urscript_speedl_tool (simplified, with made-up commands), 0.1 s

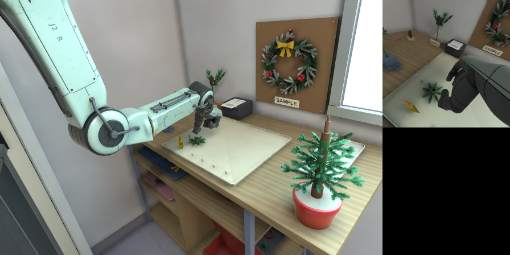R -8 443 862, -29 93 22, 62 1 79, 15, tips 22 32 129, 23 80 131, 8 52 89, -13 49 79. Camera 521, -5 44 89, 99 12 0

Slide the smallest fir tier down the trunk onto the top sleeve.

speedl(in_tool([-0.010, 0.000, 0.079, 0.04, 0.00, -0.07]), a=5)
rq_move(222)
set_thumb([0.000, 0.000, 0.000])
set_index([0.000, 0.000, 0.000])
set_middle([0.000, 0.000, 0.000])
set_ring([0.000, 0.000, 0.000])
